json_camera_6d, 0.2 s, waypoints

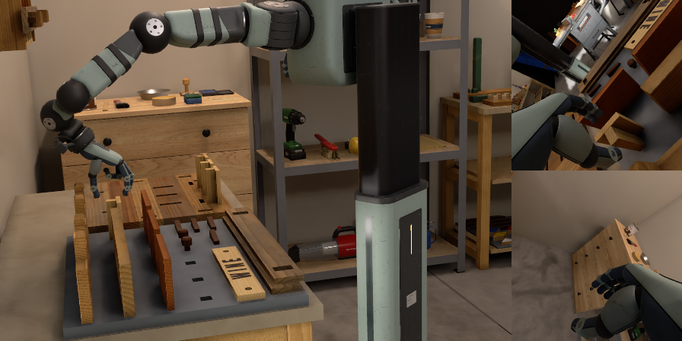R 132 -316 2465, 4 97 23, -85 -9 52, 50, tips 13 8 105, 18 71 106, 3 71 105, -10 72 102. L -318 47 1659, 5 97 23, -97 10 -20, 48, tips 13 -9 104, 20 -70 105, 6 -70 105, -8 -34 55. Base. Camera 540, -5 -97 -23
{"right": {"position": [0.132, -0.316, 2.465], "rotation": [-0.525, 0.220, -0.822, -0.850, -0.086, 0.520], "gripper": 0.050, "thumb": [0.013, 0.008, 0.105], "index": [0.018, 0.071, 0.106], "middle": [0.003, 0.071, 0.105], "ring": [-0.010, 0.072, 0.102]}, "left": {"position": [-0.318, 0.047, 1.659], "rotation": [0.219, 0.216, -0.952, -0.975, 0.098, -0.202], "gripper": 0.048, "thumb": [0.013, -0.009, 0.104], "index": [0.020, -0.070, 0.105], "middle": [0.006, -0.070, 0.105], "ring": [-0.008, -0.034, 0.055]}, "base": [0.000, 0.000, 0.000]}

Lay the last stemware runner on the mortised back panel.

{"right": {"position": [0.132, -0.316, 2.465], "rotation": [-0.525, 0.218, -0.823, -0.850, -0.086, 0.519], "gripper": 0.050, "thumb": [0.013, 0.008, 0.105], "index": [0.018, 0.071, 0.106], "middle": [0.003, 0.070, 0.105], "ring": [-0.010, 0.072, 0.102]}, "left": {"position": [-0.318, 0.046, 1.660], "rotation": [0.218, 0.217, -0.951, -0.975, 0.098, -0.201], "gripper": 0.049, "thumb": [0.013, -0.009, 0.104], "index": [0.020, -0.069, 0.105], "middle": [0.005, -0.070, 0.105], "ring": [-0.008, -0.034, 0.055]}, "base": [0.000, 0.000, 0.000]}
